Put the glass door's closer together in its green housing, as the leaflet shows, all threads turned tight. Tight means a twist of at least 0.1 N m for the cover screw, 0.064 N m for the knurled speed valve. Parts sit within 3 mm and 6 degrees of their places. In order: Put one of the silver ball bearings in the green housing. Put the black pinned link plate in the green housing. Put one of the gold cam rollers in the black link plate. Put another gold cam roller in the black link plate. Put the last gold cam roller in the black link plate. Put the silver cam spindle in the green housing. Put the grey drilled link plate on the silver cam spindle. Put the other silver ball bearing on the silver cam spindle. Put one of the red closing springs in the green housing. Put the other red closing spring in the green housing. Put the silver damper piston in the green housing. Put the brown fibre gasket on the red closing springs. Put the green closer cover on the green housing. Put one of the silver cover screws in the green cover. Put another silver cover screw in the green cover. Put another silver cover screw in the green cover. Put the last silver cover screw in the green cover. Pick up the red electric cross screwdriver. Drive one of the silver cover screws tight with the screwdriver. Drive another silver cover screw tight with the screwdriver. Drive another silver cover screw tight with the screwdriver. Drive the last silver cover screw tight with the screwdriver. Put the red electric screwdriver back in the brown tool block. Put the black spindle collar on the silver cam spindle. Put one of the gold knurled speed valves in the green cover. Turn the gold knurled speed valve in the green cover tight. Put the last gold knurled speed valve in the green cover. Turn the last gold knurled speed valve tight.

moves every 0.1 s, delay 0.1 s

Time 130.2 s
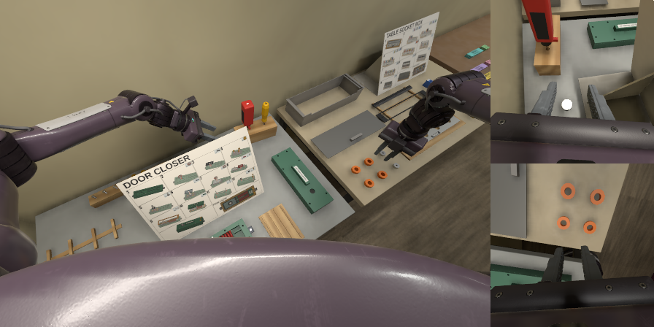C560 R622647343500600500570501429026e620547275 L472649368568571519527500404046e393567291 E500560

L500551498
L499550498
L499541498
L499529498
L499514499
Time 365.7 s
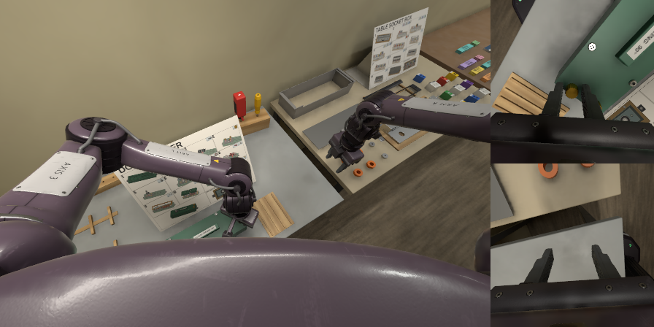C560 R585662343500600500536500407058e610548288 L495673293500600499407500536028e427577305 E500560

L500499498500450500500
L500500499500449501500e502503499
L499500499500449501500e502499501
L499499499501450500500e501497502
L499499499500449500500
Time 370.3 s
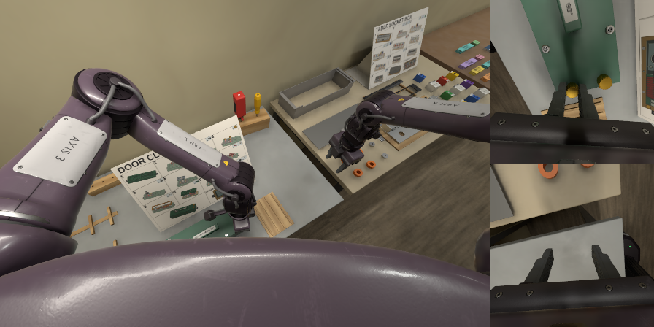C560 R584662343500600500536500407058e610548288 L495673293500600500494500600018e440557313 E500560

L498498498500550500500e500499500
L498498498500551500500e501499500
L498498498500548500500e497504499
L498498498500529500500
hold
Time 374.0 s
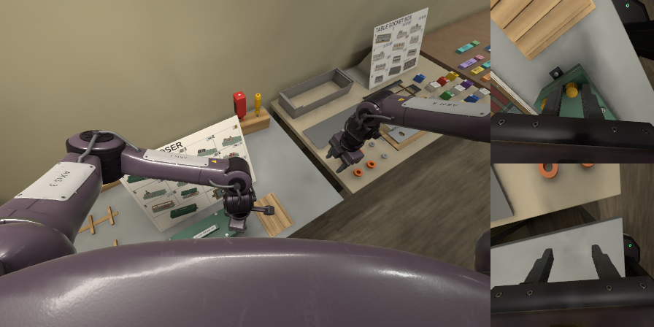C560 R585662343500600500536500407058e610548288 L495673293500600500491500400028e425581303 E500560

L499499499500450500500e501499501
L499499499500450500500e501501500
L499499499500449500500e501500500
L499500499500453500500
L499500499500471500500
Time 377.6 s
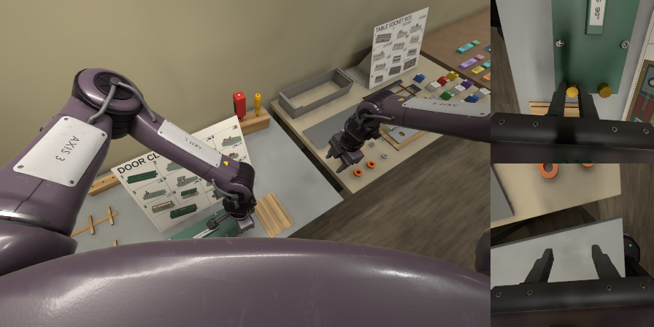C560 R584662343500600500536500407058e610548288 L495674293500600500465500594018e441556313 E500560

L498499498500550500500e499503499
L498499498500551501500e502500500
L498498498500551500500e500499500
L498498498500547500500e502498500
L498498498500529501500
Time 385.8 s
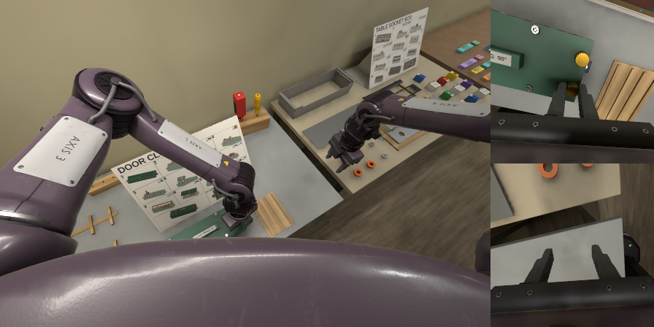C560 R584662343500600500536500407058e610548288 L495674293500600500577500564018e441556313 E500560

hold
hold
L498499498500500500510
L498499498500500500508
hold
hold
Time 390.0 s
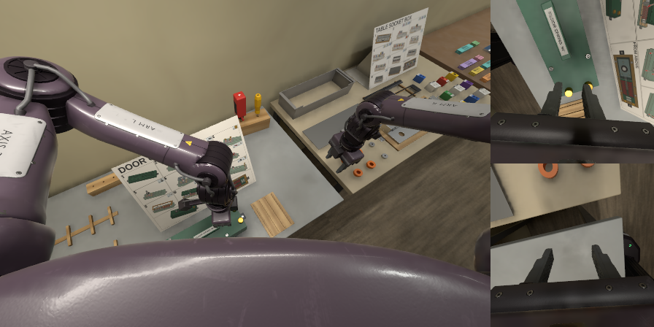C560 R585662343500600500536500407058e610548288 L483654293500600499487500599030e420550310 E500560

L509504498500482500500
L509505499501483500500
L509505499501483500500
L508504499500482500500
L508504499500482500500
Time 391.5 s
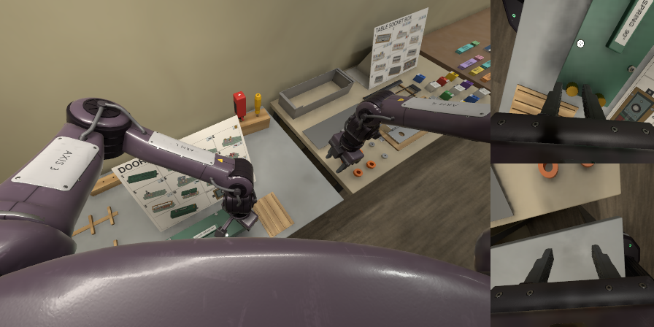C560 R585662343500600500536500407058e610548288 L495673293500600500424500565030e432568310 E500560

hold
L499499499500500500470
hold
hold
hold
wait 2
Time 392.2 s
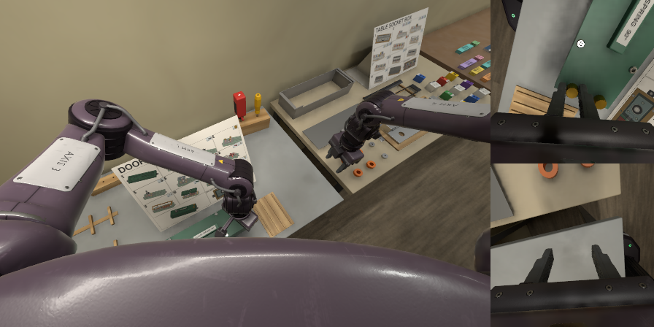C560 R585662343500600500536500407058e610548288 L495674293500600500424500565018e432568309 E500560

hold
hold
L500499499500523499500
L500499499500546499500e512481507
L500499499500553500500
L500499498500554500500
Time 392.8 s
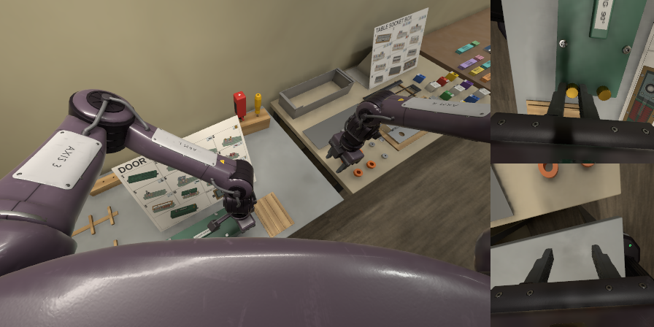C560 R585662343500600500536500407058e610548288 L495674293500600500459500591018e435565311 E500560

L499499498500554500500
L499499498500551499500
L499499498500532499500
L498499498500511500500
hold
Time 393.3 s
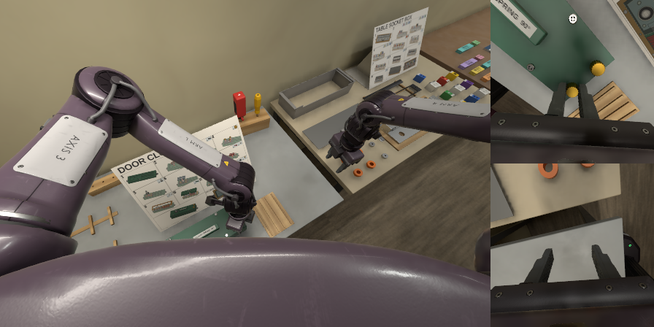C560 R584662343500600500536500407058e610548288 L495674293500600500536500593018e441556313 E500560

hold
L499499498500522500500e497502500
L499499498500541500500e495506499
L498499498500530500500
L498499498500511500500
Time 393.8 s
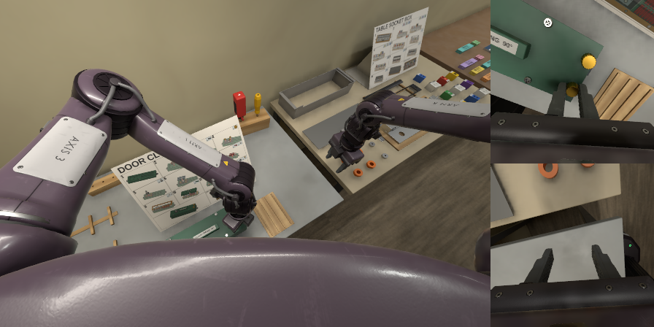C560 R584662343500600500536500407058e610548288 L495673293500600500567500574018e440557313 E500560

hold
hold
L498499498500500500510
hold
hold
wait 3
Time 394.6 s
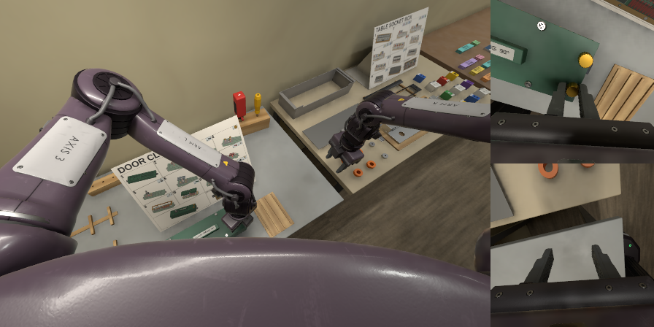C560 R584662343500600500536500407058e610548288 L495673293500600500570500571026e440557313 E500560

hold
hold
hold
L498488499
L495477499
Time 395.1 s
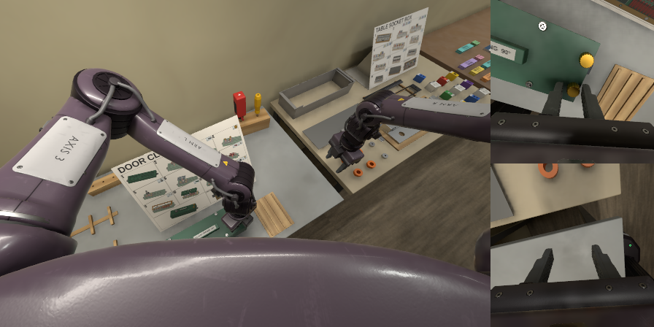C560 R584662343500600500536500407058e610548288 L495673293500600500570500571028e440557313 E500560

L485472499
L475472499
L467472499
L462472499
L462473499
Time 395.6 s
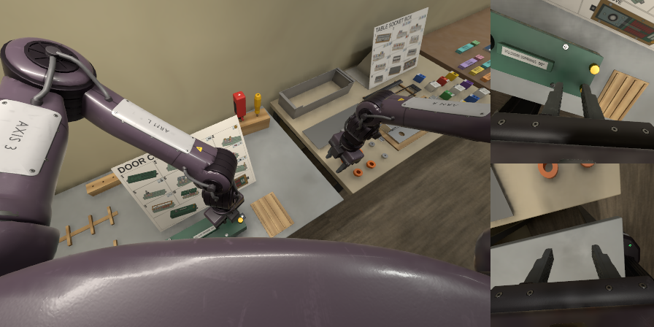C560 R584662343500600500536500407058e610548288 L483657293501600500570499571028e428545312 E500560

L465474498e459480484
L472479498e464489484
L479485499e469498485
L489492499e482503491
L496497499
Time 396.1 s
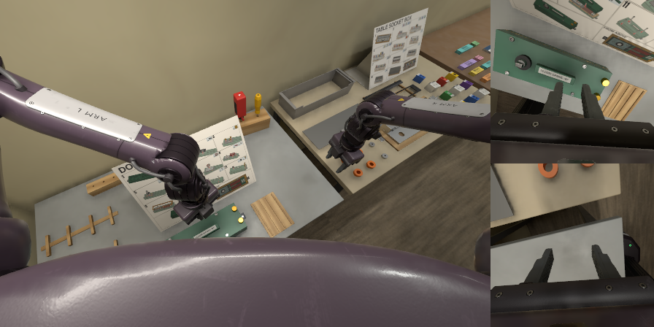C560 R585662344500600500536500407058e610548289 L468646293501600500570499571028e407537305 E500560

hold
hold
L499500499
hold
hold
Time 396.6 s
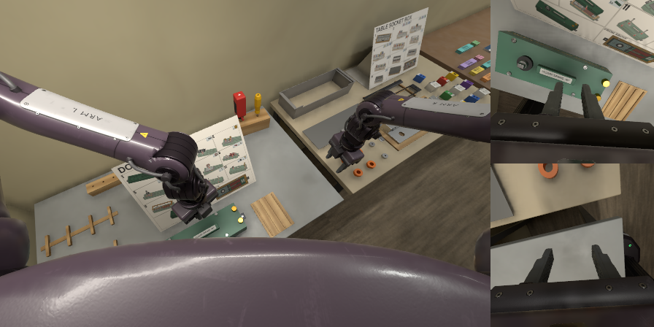C560 R585662343500600500536500407058e610548288 L468646293500600500570500571028e406537304 E500560

hold
hold
hold
hold
hold
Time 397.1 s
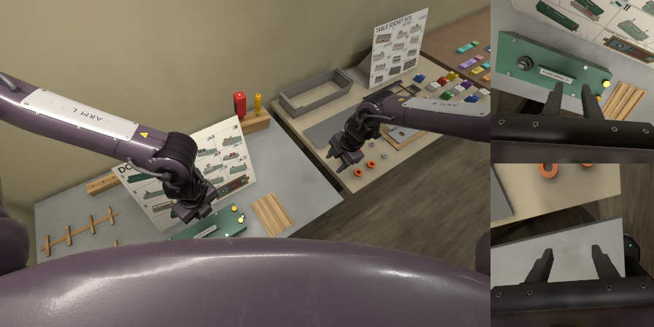C560 R585662344500600500536500407058e610548288 L468646293500600500570500571028e406537304 E500560

hold
hold
hold
hold
hold
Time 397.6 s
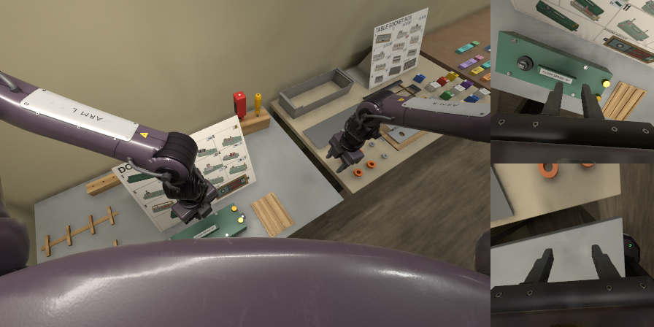C560 R585662344500600500536500407058e610548288 L468646293500600500570500571028e406537304 E500560

done
